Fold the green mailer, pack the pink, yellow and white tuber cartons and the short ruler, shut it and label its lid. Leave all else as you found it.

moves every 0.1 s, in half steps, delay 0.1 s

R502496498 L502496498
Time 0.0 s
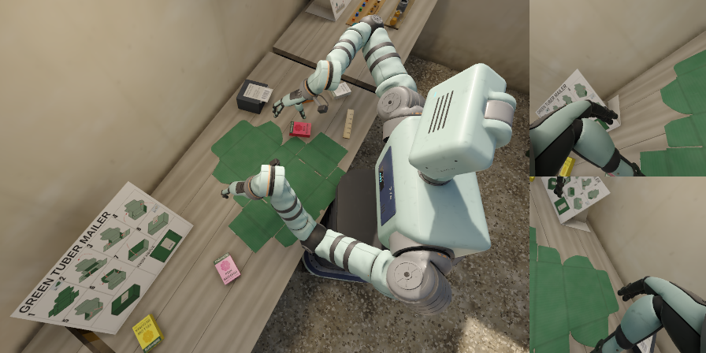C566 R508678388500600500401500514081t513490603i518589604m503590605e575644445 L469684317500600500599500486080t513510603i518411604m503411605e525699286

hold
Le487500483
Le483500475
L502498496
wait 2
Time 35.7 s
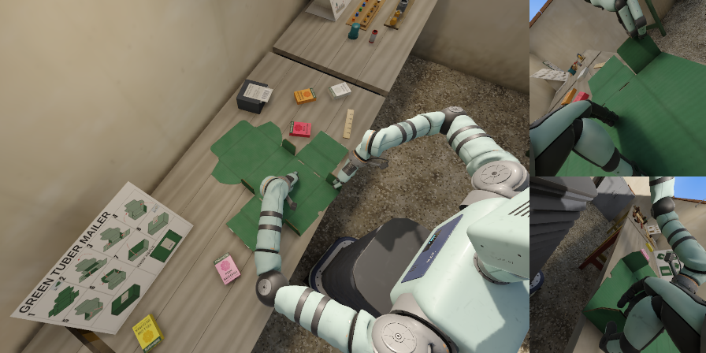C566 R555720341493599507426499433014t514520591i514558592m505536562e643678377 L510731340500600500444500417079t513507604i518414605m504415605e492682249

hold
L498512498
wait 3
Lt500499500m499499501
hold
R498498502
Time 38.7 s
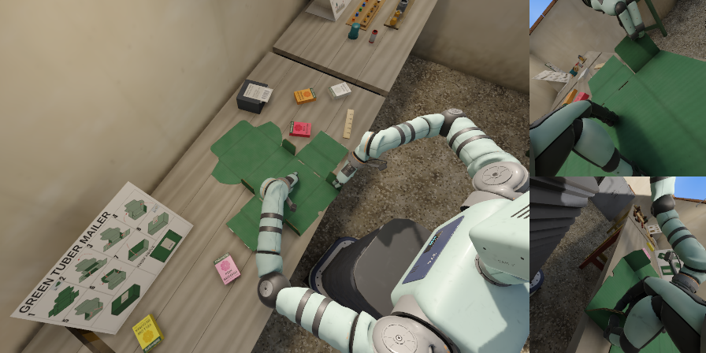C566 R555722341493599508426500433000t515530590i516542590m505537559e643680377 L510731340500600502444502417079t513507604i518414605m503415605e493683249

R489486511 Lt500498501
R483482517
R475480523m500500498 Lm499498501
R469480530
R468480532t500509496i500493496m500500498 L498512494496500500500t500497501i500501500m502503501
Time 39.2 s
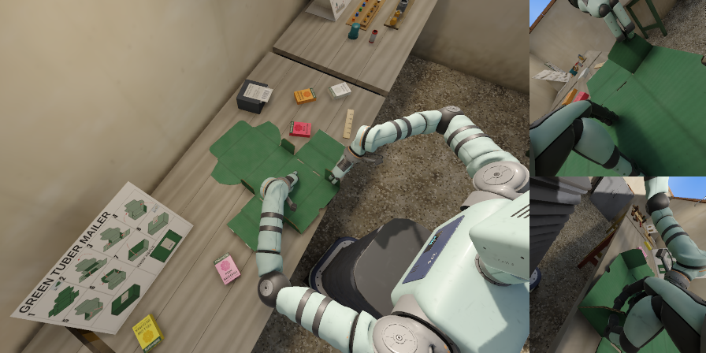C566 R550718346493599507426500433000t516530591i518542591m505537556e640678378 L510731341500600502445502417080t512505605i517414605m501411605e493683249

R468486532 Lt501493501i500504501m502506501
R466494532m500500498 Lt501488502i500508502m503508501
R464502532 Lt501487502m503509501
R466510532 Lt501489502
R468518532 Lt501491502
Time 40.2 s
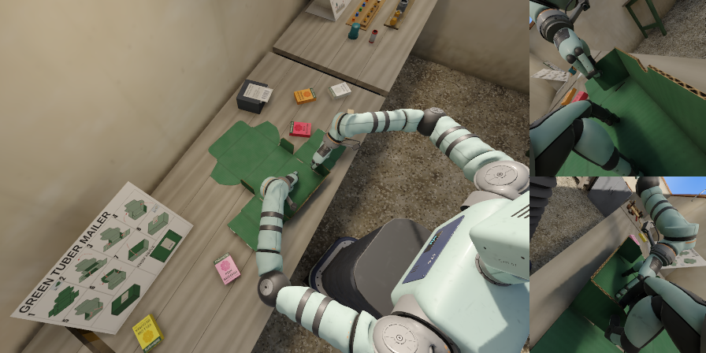C566 R535721360492599507426499433000t514531590i516542591m505538553e626679377 L510731341500600501445501417073t511502605i517419607m503413604e493683250

R496522502 Lt501495501i501500500
R500518500 Lt501496501i500499500m500504501
Lt501497501i500498500m500503501
Lt501498501
hold
L498512494t501496501m500504501
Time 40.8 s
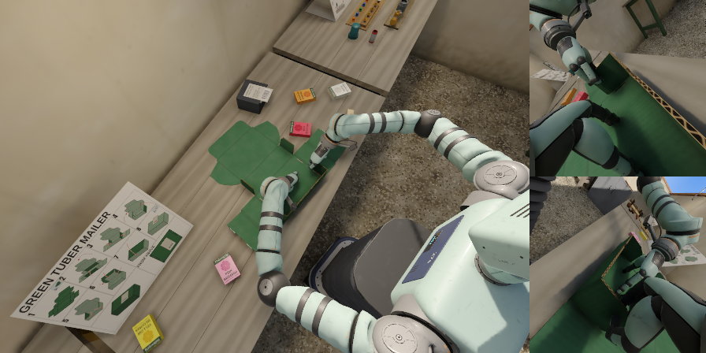C566 R534724362492599507426499433000t513531590i516543591m505538553e625680376 L510731341500600501445501417074t511503605i517419607m503413605e493683250

R504512496t502504498i501496497 Lt501495501i500501500
Rt500500501i500499500
Rt500499500i500501500
Rt500498500i500502501
Rt500498500i499503501
Rt500497500i499504500
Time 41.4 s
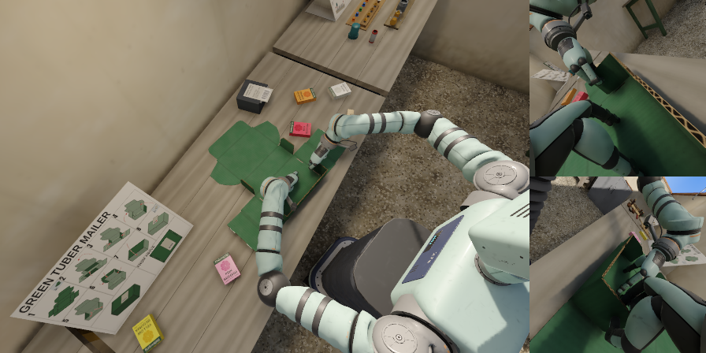C566 R534724361492599507426499433000t513529590i516544592m505538551e625680376 L510731341500600501444501417073t511503605i517420607m503413605e493683250

Rt500491500i498511500m500499505
R504508498t501488500i499513500m500499509
Rt501492500i499510500m500497511
Rt501498500m500500513
Rt501503500
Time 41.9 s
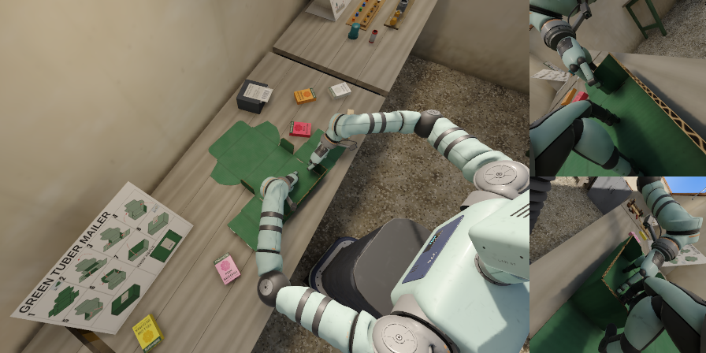C566 R533723362492599507426499433016t513518590i514557592m505536555e625680376 L510731341500600501444501417073t511503605i517420607m503413605e493683250

Rm500501510
Rm500502510
Rm500502510
R506494496m500503511
R506458496
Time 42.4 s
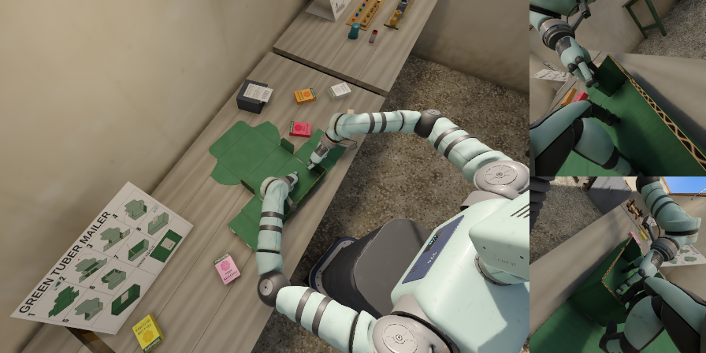C566 R533723362492599507426499433014t514521590i514558592m505537562e625680376 L510731341500600501444501417073t511503605i517420607m503413605e493683250

R487442513504498502500m500502507
R452458542510498509500m500499500
R429476564515498513500m500498494
R423480568517498513500m500498493
R423480568517498515500
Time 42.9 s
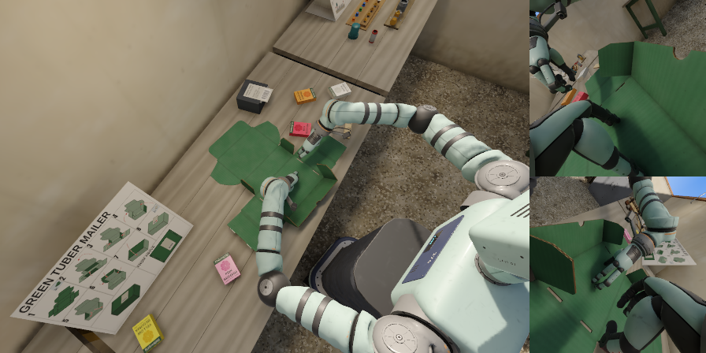C566 R523713372486598515427500431014t514521590i514558592m505537567e618675377 L510731341500600501444501417073t511503605i517420607m503413605e493683250

R423480568517498515500
R433502559515498513500m500500498
R448538545513498511500m500500499
R469556528510500507500
R489554513
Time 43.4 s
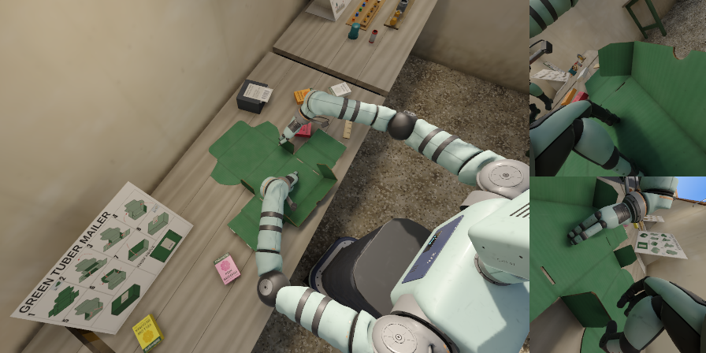C566 R505715388475593525429500430014t514521590i514558592m505537563e599673370 L510731341500600501444501417073t511503605i517420607m503413605e493683250

R498538502
hold
R500502498
hold
hold
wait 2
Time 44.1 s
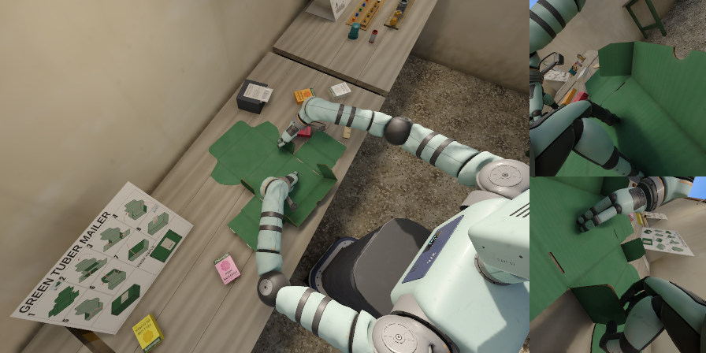C566 R504722389474593527429500430014t514521590i514558592m505537562e597676367 L510731341500600501444501417073t511503605i517419607m503413605e493683250

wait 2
Rt500505500i500495500
hold
Ri500495500
Ri501495500
Ri501495500
Rt501501500i501495500
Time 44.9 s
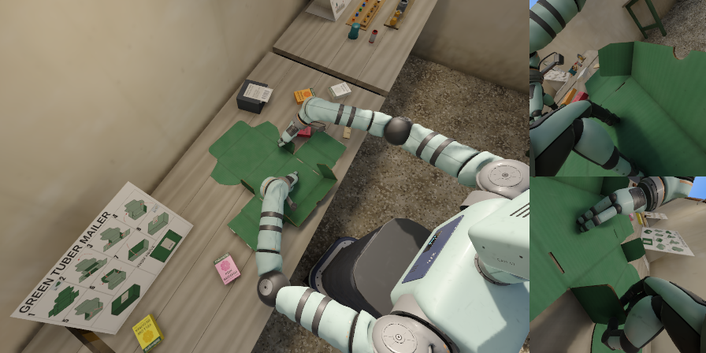C566 R504722389474593527429500430006t514526590i515551592m505537562e597676367 L510731341500600501444501417073t511503605i517419607m503413605e493683250

Rt500502500i500495500
Rt500503500i500495500
Rt500503500i501495499
Rt500504500i501496499
Rt500500499i500499499
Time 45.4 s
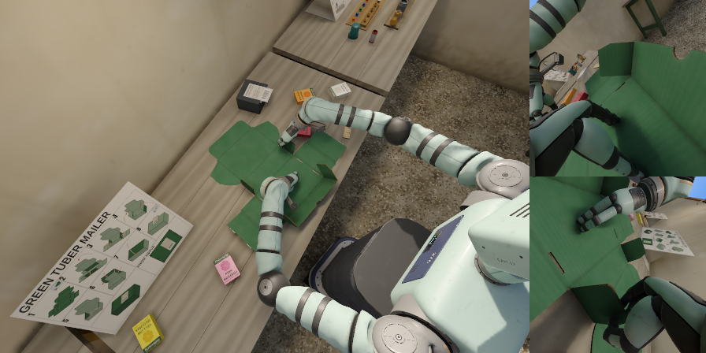C566 R504722389474593527429500430000t515529591i516544592m505537562e597676367 L510731341500600501444501417073t511503605i517419607m503413605e493683250

Rt500502498i500498498m500500499
Rt501505497i501496497m500500497
Rt501507497i501494497
R502498496m500500497
Rt501507497i501494497m500500497
R504496496t501508497
R508492494m500500497
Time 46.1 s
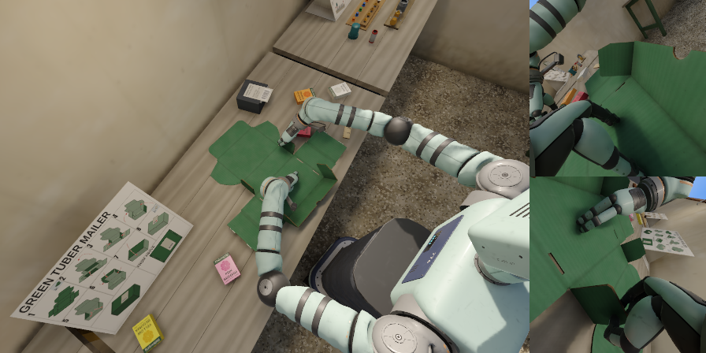C566 R504722389474593527429500430000t514530590i516542591m505538559e597676367 L510731341500600501444501417073t511503605i517419607m503413605e493683250

R513486487502500502500i501494496
R521480481502500504500
R527480477m500500498
R531482472502500502500
R534484468504500504500
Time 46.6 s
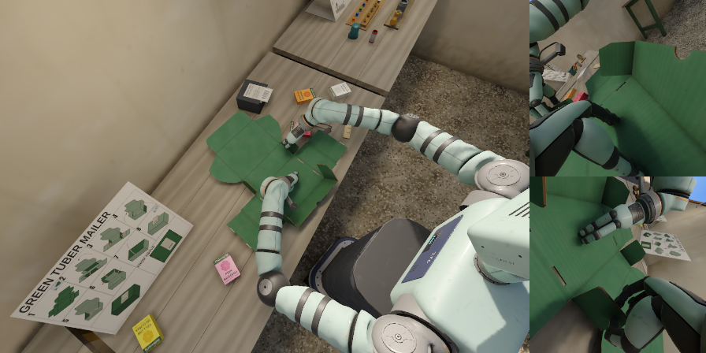C566 R509718385472592529429500430000t513529591i518541591m505538556e605678371 L510731341500600501444501417073t512503605i518419607m504413605e493683250

R536488466t503510495i500493496m500500498
R534494466502498502500 Lt500497501i500499500
R534502466502498502500
R534510466502500502500m500500498 Lm500502501
R533518470502500502500
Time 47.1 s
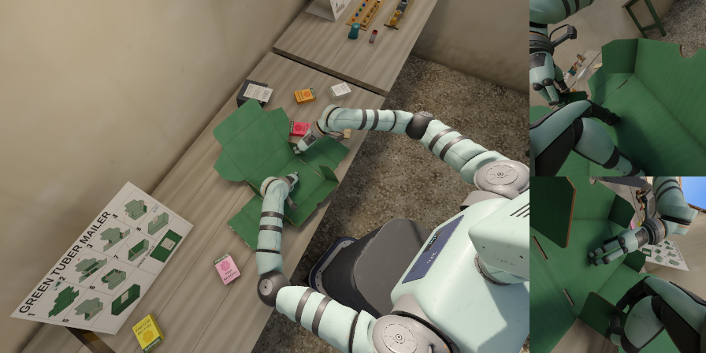C566 R518717376469590532429500430000t514530591i516542592m505538554e618680375 L510731341500600501444501417073t513502606i518419607m504414605e493683250

R529522475502500502500
R523524481502500502500
R515522485 Lt500497501m500503501
R511520489500500500500 Li499501500
R508520496 Lt500496501
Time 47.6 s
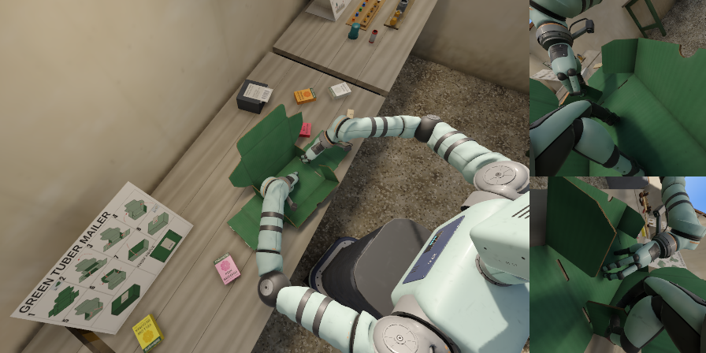C566 R525721370467588534429500430000t514530591i516542592m505538552e626684374 L510731340500600501444501417072t513501606i518418607m504414605e493683250

R504522498500500500500
R500518502
Lt500498500i499500500
Lt500499500
Li500499500
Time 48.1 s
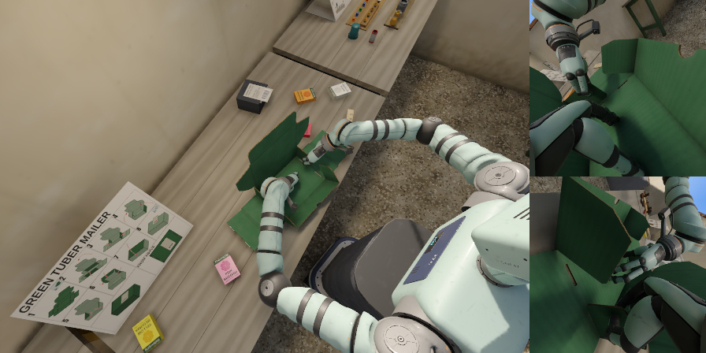C566 R526724369466588534429500430000t515530590i516542591m505539551e628686374 L510731340500600501444501417073t512501606i517418606m504413605e493683250

Lt500499500
R496512506 Lt500501500i500499500m500502501
R498514504 Li500499500
R498516504
R498516504 Lt500499500i500501500m500503501
R498516504500500498500 Lt500496501m500504501
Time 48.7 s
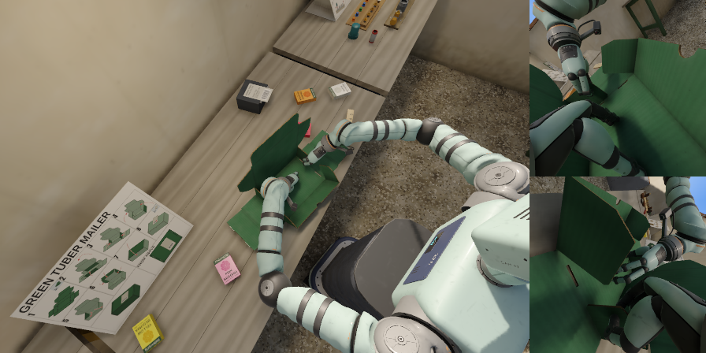C566 R526724368466588534429500430000t515530590i516542591m505539551e628686373 L510731340500600501444501417073t512502606i518417606m504413605e493683250

Li500502501
Li500501500
Lt500498500m500503500
Lt500496501m500504501
L494488494502488504500t501486501i500506501m500507501
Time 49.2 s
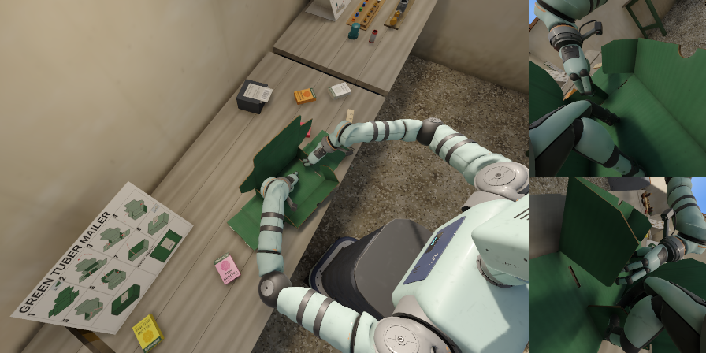C566 R527725368466588534429500430000t514530590i516542591m505539551e628687373 L510731340500600501444501417072t512502606i517420607m504413605e493683250

R496512506 L494444490508468510500t501472500i500514501m500511501
L494406490514452509500t502467497i500518500m500512500
L491398488514446501500t501474495i500514499m500510499
L487416487509446482500t499514498i500493497m500507499
L481444485506450458500t499525500i501485498m500499500
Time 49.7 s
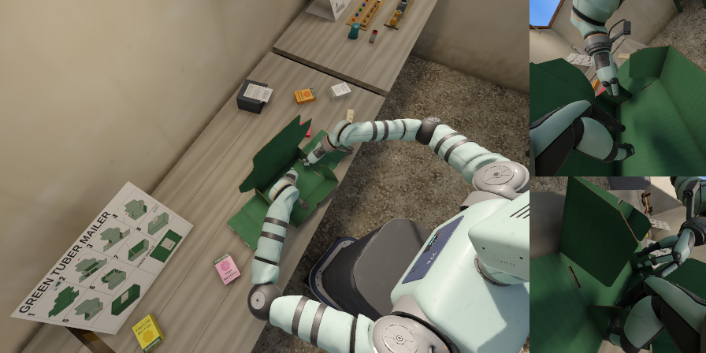C566 R526725368466588534429500430000t514530590i516542591m505539551e628687373 L508715339493599508474506404023t514470605i517441608m504427605e487676242

L481470487504462456500i501485497
L490488493501482476500
hold
hold
R500498500500500500500
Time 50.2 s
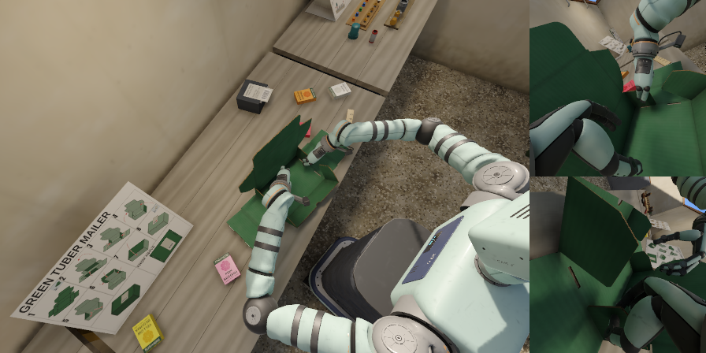C566 R526725368466588534429500430000t514530590i516542591m505539551e628687373 L506707336516598512503512401055t513494605i518426606m504426605e485675236

L500498500
hold
hold
hold
L490494493501484472500
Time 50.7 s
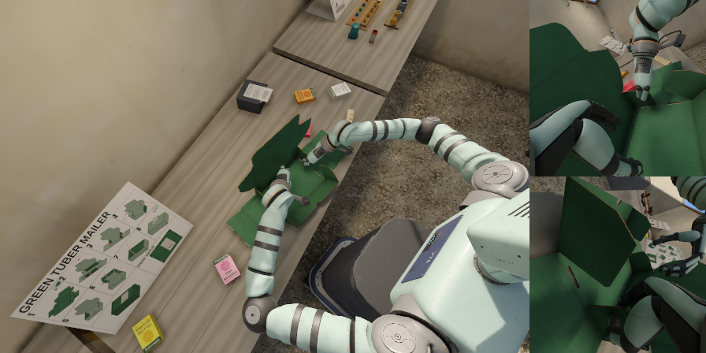C566 R526724368466588534429500430000t515530591i516542592m505539551e628686374 L506707336516598512503512401056t513495605i518426606m504426605e485675236

L479490485501468444500
L475490481501464436500
L475490481501464434500
L477492481503464434500
L477492481503462436500
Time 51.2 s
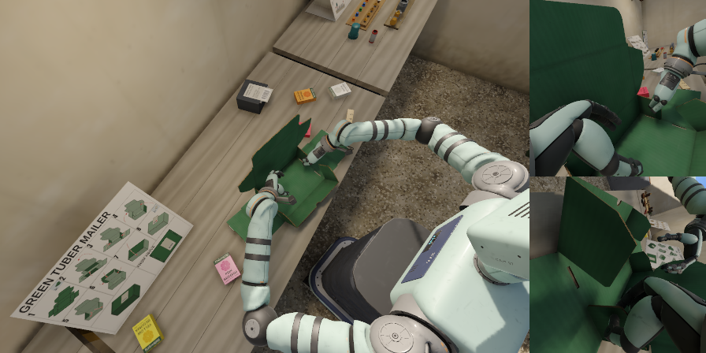C566 R526724368466588534429500430000t515530591i516542592m505539551e628686374 L502704333554581522533504406056t513495605i518426606m504426605e485678228

L479492481501464436500
L479494481501464434500
L481496483503464434500
L483500483503464438500
L487516483501468442500
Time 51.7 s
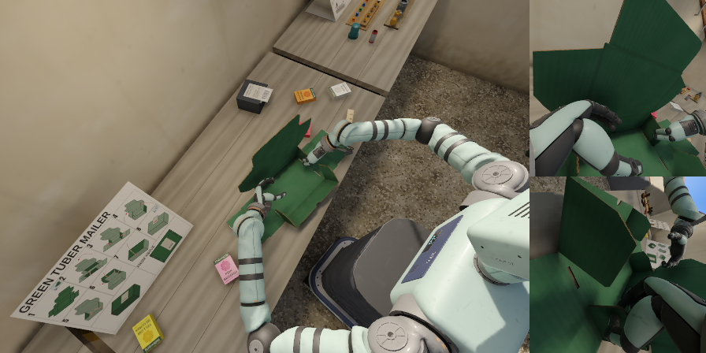C566 R526724368466588534429500430000t515530591i516542592m505539551e628686374 L496701329580536547558475422056t513495605i518426606m504426605e488684217

Rt501509496i502492494 L489530485502472450500
L496532492501484472500
L502526498
L502520500
L502514500
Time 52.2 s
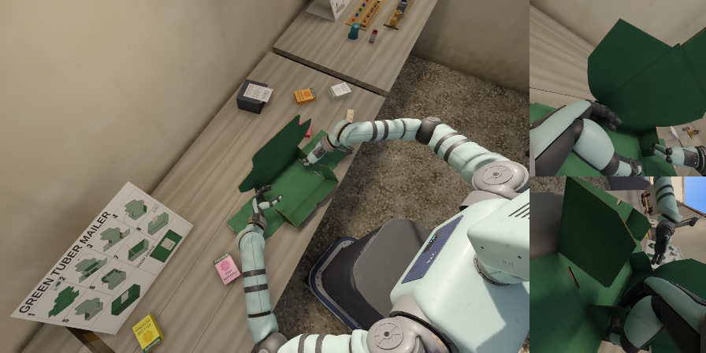C566 R526724368466588534429500430000t514530591i516542592m505539551e628686373 L493707327577508563559454434056t513495605i518426606m504426605e493692212

hold
R500500502
Lm498496500
Lm497495499
Rt501507497i502494496 Lm497494499
Rt500502499i500498499 Lm496494499
Rt500499500i500501500 Lm496493499
Rt500498500
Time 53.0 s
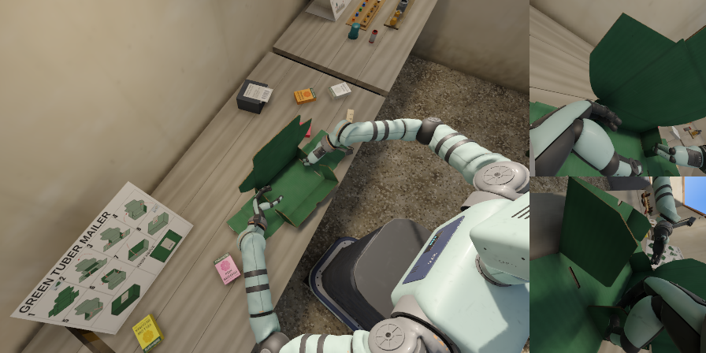C566 R526724368466588534429500430000t514530591i516542592m505539552e628686373 L494708327577509564560456434055t513495605i518426606m506428605e493693212

Rt500498500i499502500 Lm495493499
Rt500497500i499503501 L500508500
Rt500494501i499508500m500500502 Lm494493499
Rt500490500i499513500m500498506
Rt499487500i498517499m500498509 Lm494492499
Rt499485501i498517499m500497509 Lm493493499
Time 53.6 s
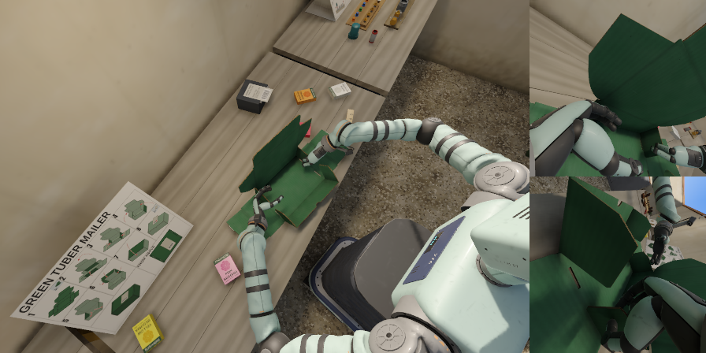C566 R526724368466588534429500430011t514521591i515553592m505537553e628686373 L494708327576509564561456433055t513495605i518426606m505427605e493693212

Rt498491499m500500511 Lm493493499
Rm500501511
Rt500500499m499503510
Ri500501500m499503511 L498510500498500494500
Rm499504511
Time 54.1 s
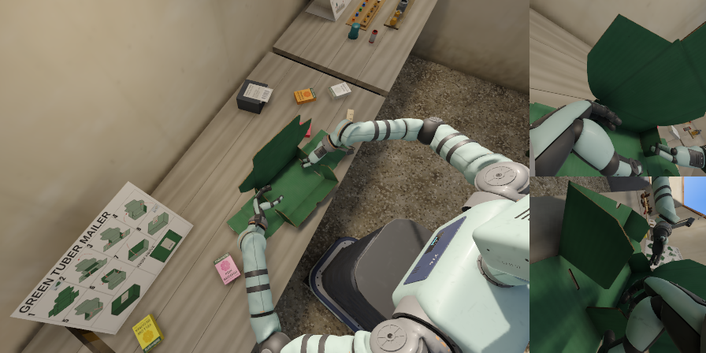C566 R527723368466587534429500430028t512511591i513567591m505535559e628686374 L494708327577509564561457433057t513495605i518426606m503425605e493693212

hold
R496498502 Lm494496500
R500476500m500501500
R502456496m500499497 Lm494494499
R511434483m500499495 L500510498
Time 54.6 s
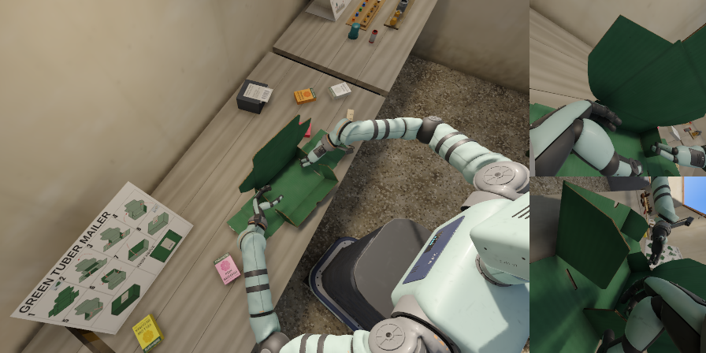C566 R526722368466588534429500430030t513511591i513567591m505539569e628686374 L493708327576509564561457434056t513495605i518426606m503426606e493693212

R520424467498500498500m500498495
R517436443492500492500m500499496
R504456422485500487500
R494472410483500483500
R489484404481500481500
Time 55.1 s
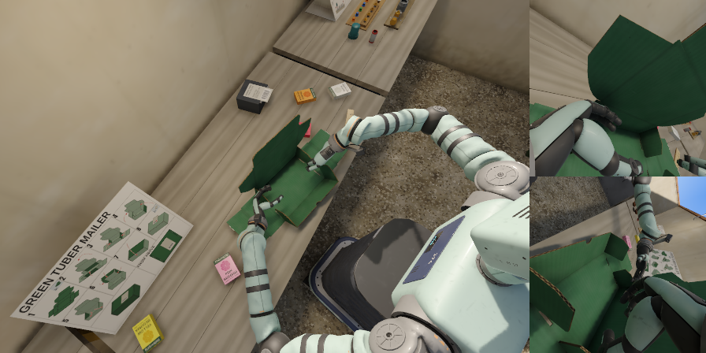C566 R530706354472592528429500430029t513511591i513567591m505537563e627677378 L494708327576509564561457433056t513495605i518426606m503426605e493693212

R487488407479500481500
R487488409479500481500
R489488406479500481500
R489488406481500481500
R493494408481500481500
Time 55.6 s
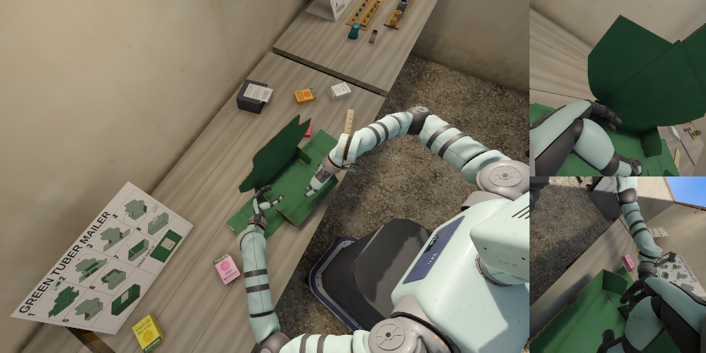C566 R527704327490599510428500431029t513511591i513567591m505537563e611674375 L493708327576509564561457433056t513495605i518426606m503426605e493693212

R504504410483500485500e455512474 Lm495494498
R524524421490500491500e481530479
R539538440494500496500
R528526467
hold
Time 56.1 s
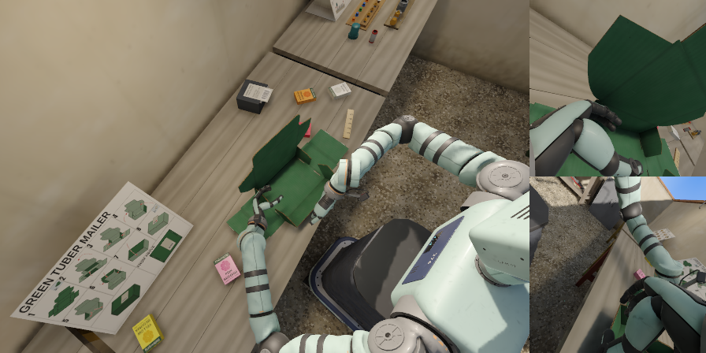C566 R533709306500600500428500431029t513511591i513567591m505537563e602678370 L493708327576509564561457433056t513495605i518426606m503426605e493693212

R500500500
hold
Lm495494500
hold
R498500502
R498500504
Lm494496499
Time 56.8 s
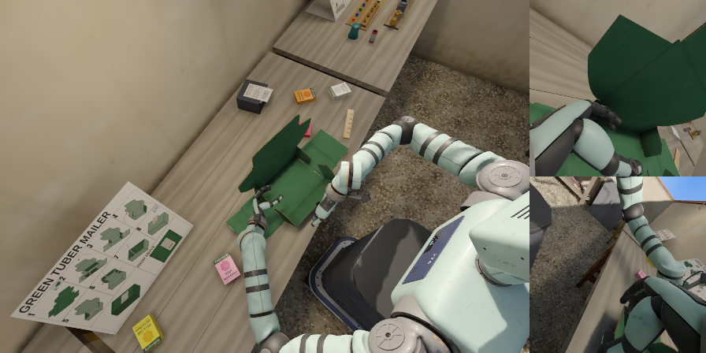C566 R533709305500600500428500431029t513511591i513567591m505537563e603679370 L493708327576509564561457433057t513495605i518426606m504425605e493693212

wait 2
Rt500500501i500501502 Lm494497499
Rt501497506i500506508m500500510
Rt502489511i502513512m499511528
Rt499482512i503517511m498537540
Rt499483507i504513506m499549532
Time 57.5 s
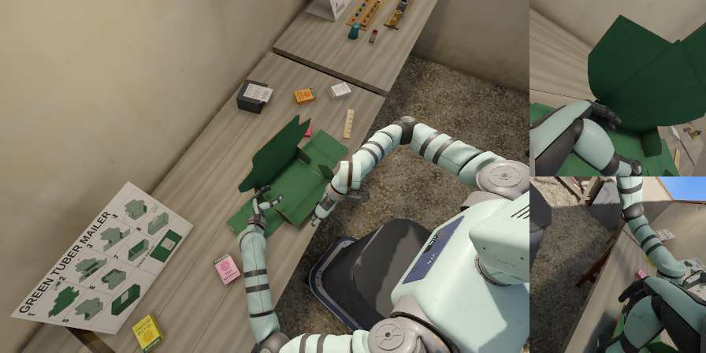C566 R533710306500600500428500431042t514505599i514578602m504540581e603679370 L493708327576509564561457433056t513495605i518426606m504426605e493693212

Rt500488501m500537515
Rt500495499i502503500m500521502 Lm494497499
Rm500510499
Rm500507500
hold
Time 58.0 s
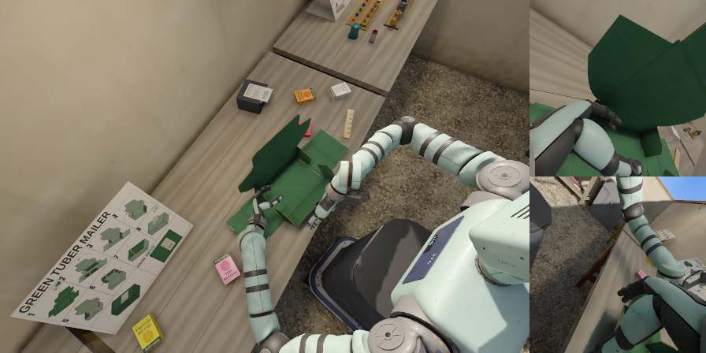C566 R533710306500600500428500431081t513489603i517588605m503587605e603679370 L493708327576509564561457433056t513495605i518426606m504426605e493693212

R500500500
R498518502 Lm494497500
R494544504500500498500
R492556504
R492554504
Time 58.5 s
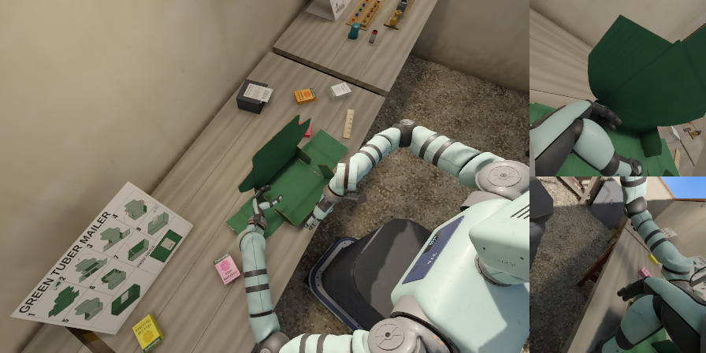C566 R532716306501600500428500431081t513489603i517588605m503590605e604682369 L493708327576509564561457433056t513495605i518426606m504426606e493693212

R481528517
R466496534
R464482536 Lm494497499
R469482530
R471488527
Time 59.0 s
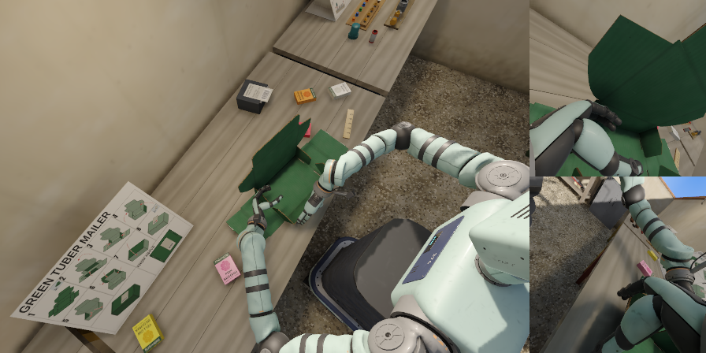C566 R525719313500600499428500430081t513489603i517588605m506590605e603683367 L493708327576509564561457433056t513495605i518426606m503426605e493693212

R471494527m497499500
R477496523 Lm494498499
R485498517m496499500
R491500510
hold
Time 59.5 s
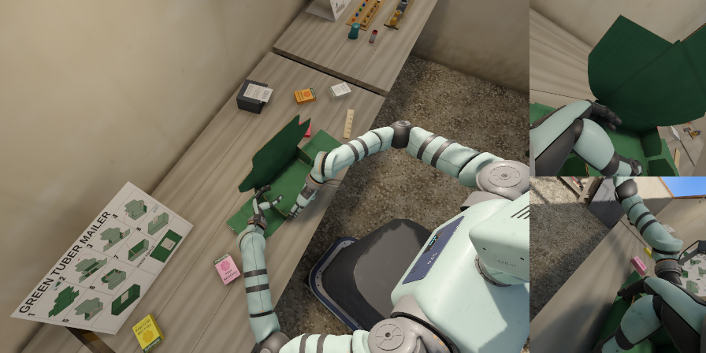C566 R519718318500600500428500430081t513489603i517588605m504590605e600681367 L493708327576509564561457433056t513495605i518426606m503426605e493693212

Rm497499500
hold
L502512498498500496500
Rm498498501 L506518496512500507500
L510524494529500523500
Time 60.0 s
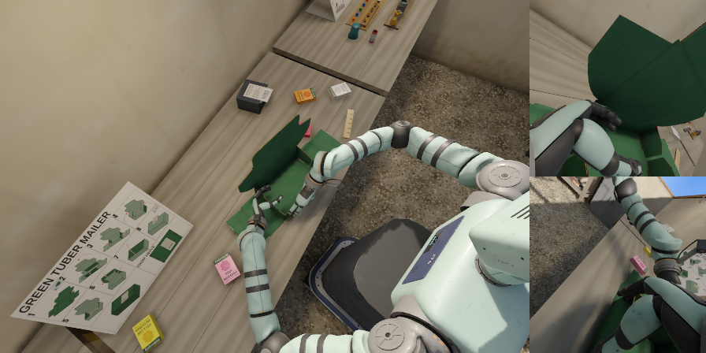C566 R519718318500600500428500430081t513489603i517588605m503590605e599681367 L493708327576509564562460432056t513495605i518426606m503427605e493693212

L508526494536500530500
Rm499499500 L506526494536500530500m495497500
Rm499499500 L504522496529500523500
L504516498523500517500
L504512500517500511500m497499500
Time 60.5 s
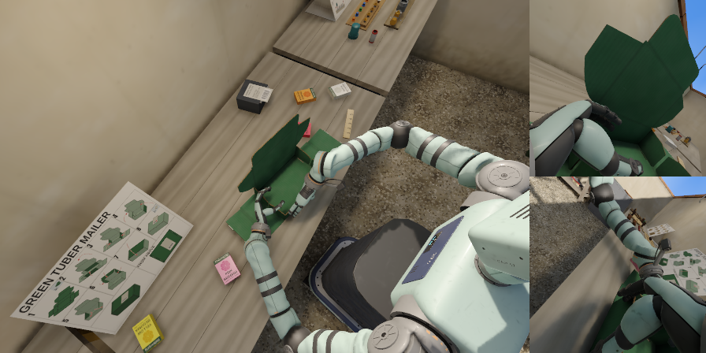C566 R519718318500600500428500430081t513489603i517588605m503589605e599681367 L494713326574510567567501426057t513495605i518426606m501424605e510711213

L504510500510500507500m498501500
Rm499500500 L506506504506500504500
Rm499500500 L512504509m498502500
Rm501500500 L515504511t497500500m499502500
Rm501500500 L515504511m499503500
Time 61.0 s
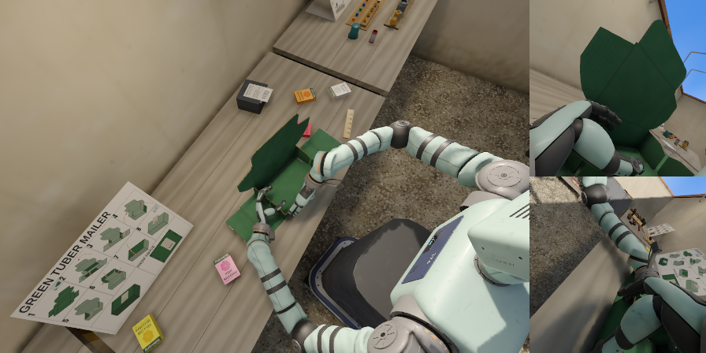C566 R519718318500600500428500430081t513489603i517588605m503589605e599680367 L496714327573509568567511427057t515495605i518426606m501424605e516715217

L512504509
Lt496500500m500504500
L506502502
Rm500501500 Lt495499500m500504500
R504496500t500502501i500498501m500499500 Lt495499499m500504500
R532492502t500507501i500493501m500493500 Lt495499499
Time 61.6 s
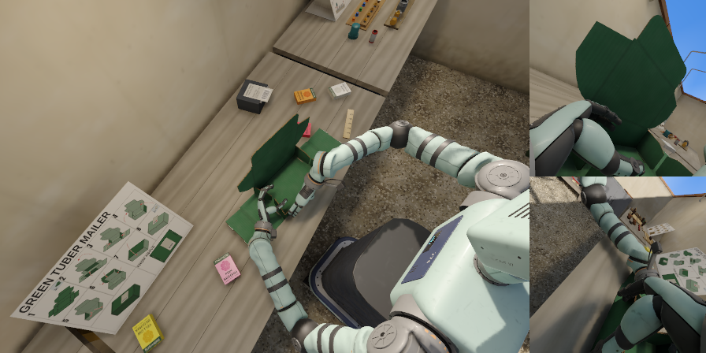C566 R519718318500600500428500431081t513489603i517588605m504589605e599680367 L497714328573509568567510427057t514496605i518426606m502426605e516715217

R568488507t500512501i500489500m500488500 L504502500500502500500t495499499m500503500
R584482530t500510501i500493500m500494500e576498534
R583478556500502500500t500507502i500499500m500500501e586490536 L506502502t494500500
R577478568500504498500t500496499i500499500m500499500 Lt494501500m500501501
R576478572500504498500t500497499m500496500 Lt494501500
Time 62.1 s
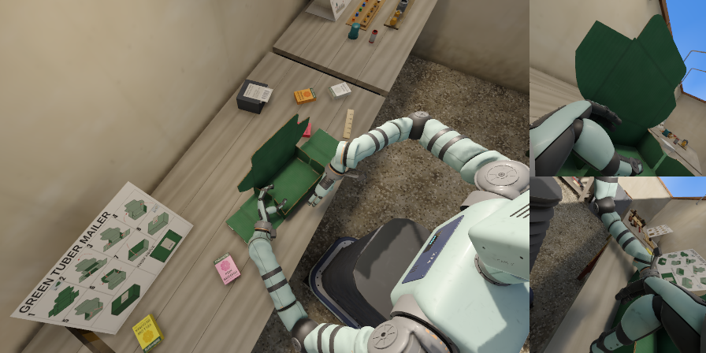C566 R537714327499600500427500432066t513501606i517579606m504582606e615679374 L497714328573509568567510426054t514494604i518426606m503428605e516715218

R574480576496510500500t500499499m500496500 Lm500500501
R570484579490518500500m500497500 Lt494501499
R558490579482532503500t500502500
R544496576474544505500t500503500 Lt494501499m499500499
R532502571470550507500t500505500i500496500m500498499
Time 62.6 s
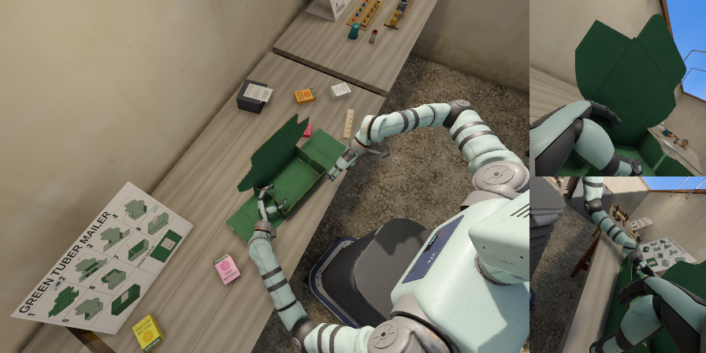C566 R555710348496599490415492448065t513500605i517576605m504577606e644672380 L497714328573509568567510426055t513495604i518426606m504427606e516715218

R521506565470552507500t500517500i500488500m500494499
R519508561470552507500t500500499i500501500m500500499 Lt494501500
R519508557470552509500m500502500
R519508557470554509500e555512475
R521506557470552509500e547508478 Lt494501499
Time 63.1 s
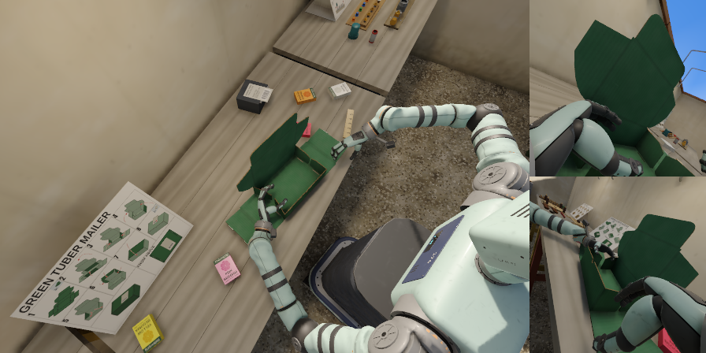C566 R560712365478592468403476499059t513504604i517575606m504576605e663672375 L497714328573509568567510426056t513495605i518426606m504426605e516715218

R521506557470552509500
R519508557470552507500
R519508555470552509500 Lm499500501
R519508553470552509500
R519508555470552507500
